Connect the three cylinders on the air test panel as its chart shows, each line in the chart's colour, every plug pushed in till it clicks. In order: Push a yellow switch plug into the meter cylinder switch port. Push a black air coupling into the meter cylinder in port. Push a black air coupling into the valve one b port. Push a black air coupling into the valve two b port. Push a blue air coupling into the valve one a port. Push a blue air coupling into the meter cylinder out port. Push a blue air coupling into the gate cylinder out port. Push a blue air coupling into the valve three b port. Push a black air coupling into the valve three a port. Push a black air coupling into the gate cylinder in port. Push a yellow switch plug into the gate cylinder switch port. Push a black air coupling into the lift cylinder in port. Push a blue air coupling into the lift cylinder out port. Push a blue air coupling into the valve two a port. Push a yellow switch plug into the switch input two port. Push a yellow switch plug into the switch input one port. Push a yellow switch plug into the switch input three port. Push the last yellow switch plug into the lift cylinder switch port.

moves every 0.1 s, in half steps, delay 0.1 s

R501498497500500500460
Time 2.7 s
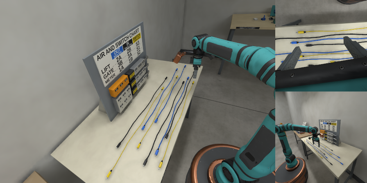C541 R590645450500600500465500406110

R497486486501500504460
R493470469504502511460
R489446442508504521460
R483426421512506527460
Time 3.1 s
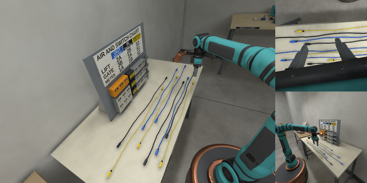C541 R589642447496600501465500406070

R480410407514508531460
R477404400515508533460
R478404399514508535475
R476404399515506537500
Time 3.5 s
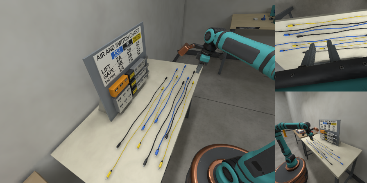C541 R585626430477597511460501408022

R478402399515506537500
R477402399517506534500
R478400398517508534500
R478400398517508534500
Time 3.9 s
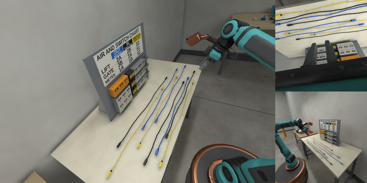C541 R580608412456587522456501410022

R479400400515506535500
R480404404518506534500
R484414417516506530500
R487430431513506523500
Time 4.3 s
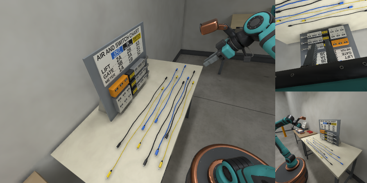C541 R576590393440573533452501412022

R493454457507502514500
R497478479504500507500
hold
hold
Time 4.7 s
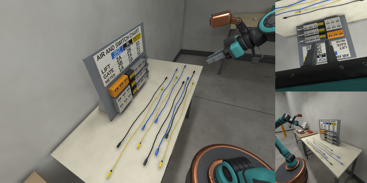C541 R574582385435566538450501413022

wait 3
R504498503
R504498504
hold
hold
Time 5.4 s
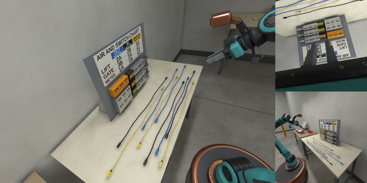C541 R574582386435566538450500413022

hold
E500503
E498519
E496547
E493581
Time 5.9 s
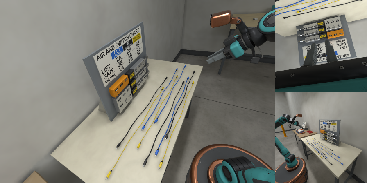C541 R574582386435566538450500413022

E491611
E490632
E489638
E489631
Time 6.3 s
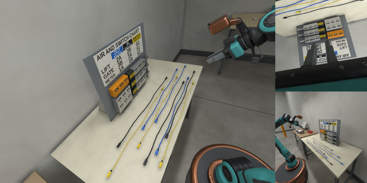C541 R574582386435566538450500413022

E491610
E494577
hold
hold
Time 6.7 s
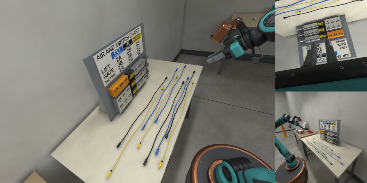C541 R574582386435566538450500413022

hold
hold
hold
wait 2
R493516516498510501500
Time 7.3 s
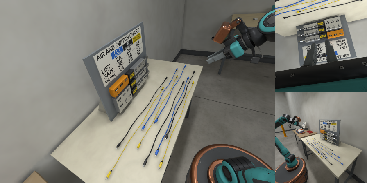C541 R574582386435566538450500413022

R481536531498520501500
R468560552500530500500
R461574565500538500500
R455586574501544502500
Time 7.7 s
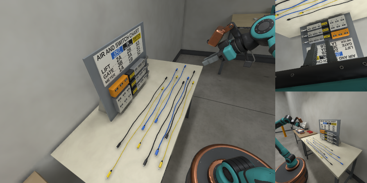C541 R571588391439566544442500419022

R451590579501548502500
R449594579503548500500
R449594581503550500500
R449596580502550501500
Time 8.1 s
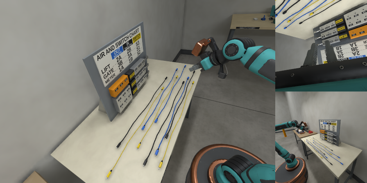C541 R562605405454566560421500439022

R449596579502550501500
R449596579500548500500
R449594578500548500500
R448594575502548501500
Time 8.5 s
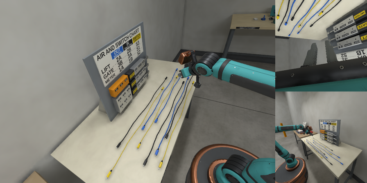C541 R553623420475566571405500467022

R450594574502550501500
R452594573502550500500
R452594574500550500500
R453594571500548500500
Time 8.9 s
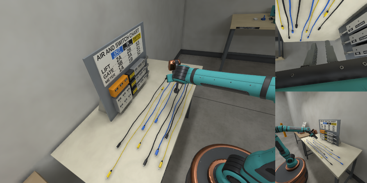C541 R543641434499566575400500498022

R452592569500548500500
R453590567502548500500
R455588565502546500500
R462574553500540500500
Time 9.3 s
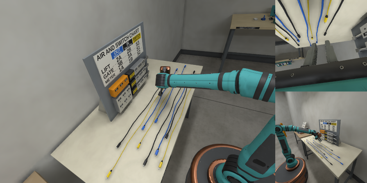C541 R534658447522566572404500529022

R471556541500532500500
R484530523
R493512508
R500498500500502500500
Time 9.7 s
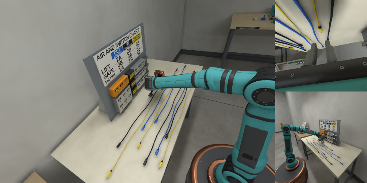C541 R528671456537566566413500549022

R501496497
hold
hold
hold
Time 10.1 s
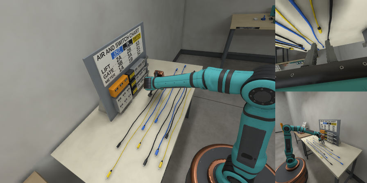C541 R528671456537566565413500550022

R501496497
R501494495
R501494493
hold
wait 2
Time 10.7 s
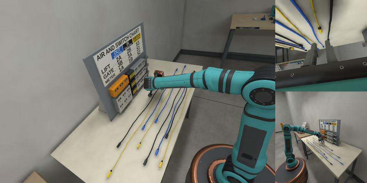C541 R528670456537566565413500550022

R508510514
R514522529
R520536544
R523540544502502499500
R518540536
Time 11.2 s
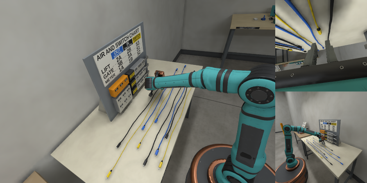C541 R530674460537566565413500550022

R512534521
R507526508
R504522502
R503520501
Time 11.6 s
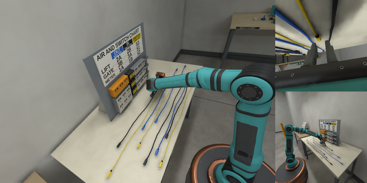C541 R532681466538565566414500550022

R503518501
R502510499
hold
R501498497
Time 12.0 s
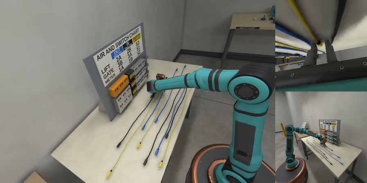C541 R532685466538565566414500550022

R502498499500500500478
hold
hold
hold
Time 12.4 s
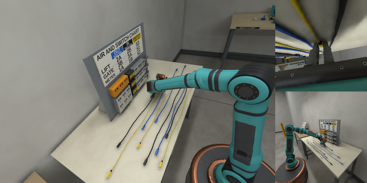C541 R532685466538565566414500550012

R501492497
R501472497500498500500
R497446499500494500500
R488432500500478500500
R479432500501460502500
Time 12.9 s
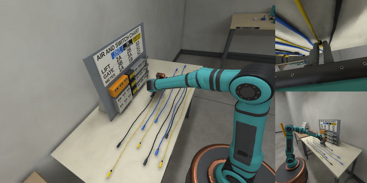C541 R532681466537565566413500549011

R471452501501446502500
R468472501501438502500
R466486500500436500500
R465490497500436500500
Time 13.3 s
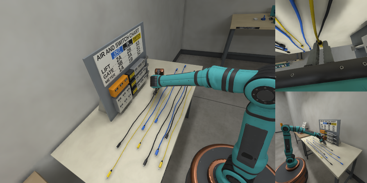C541 R527672467516565574402500521011

R465490496500436502500
R466492494500436502500
R470492493500444502500
R476492495500454502500
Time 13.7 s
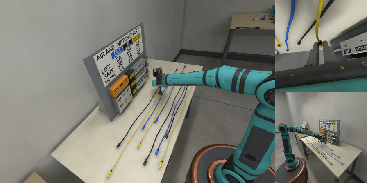C541 R521671467486566574402501481011

R478492496499460502500
R481492495501464503500
R483492495502468501500
R487494495502470501500
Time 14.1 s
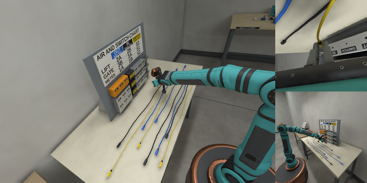C541 R516670466466566567411500455011

R487494495500472500500
R487494494500472500500
R485492494500468500500
R483492492500466500500
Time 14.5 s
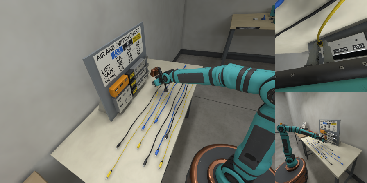C541 R514669466454566560420500439011

R482492493500464500500
R472494498501462501500
R449498510500458503500
R434502521500464503500
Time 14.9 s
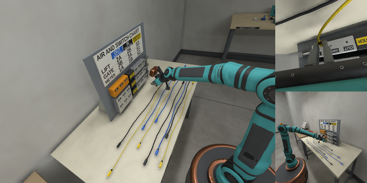C541 R510669465442566549436500423011

R431508528500476500500
R449506523
hold
R492498502
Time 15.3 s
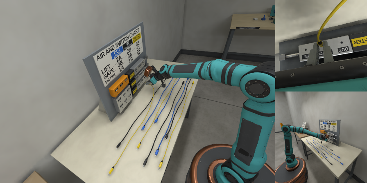C541 R498670470435566538450500413011

hold
R501496497
hold
R499496498
R496498500
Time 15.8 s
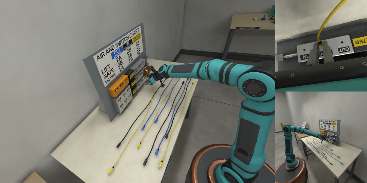C541 R497670470435565538450500413011

R492498502
R490496503
R490496503
R490496503
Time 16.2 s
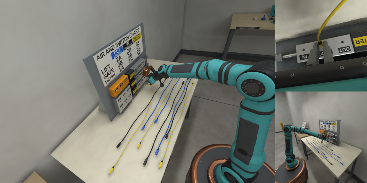C541 R496670471435566538450500413011

R490498503
R489496504
R487496505
R487496505
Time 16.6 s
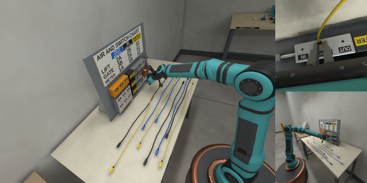C541 R494670472435566538450500414011

R487496505
R485496506
R487496505
R490496503
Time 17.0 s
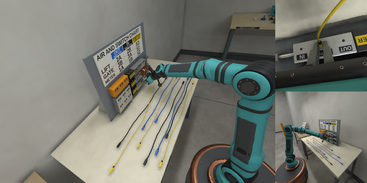C541 R492670473435566538450500414012

hold
hold
R496496500
R501496497502500503515
R501496497502500503510
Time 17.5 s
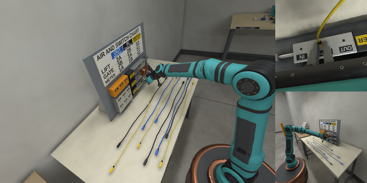C541 R492670473436567538450500413011

R502498496
hold
R507492496
R519480489
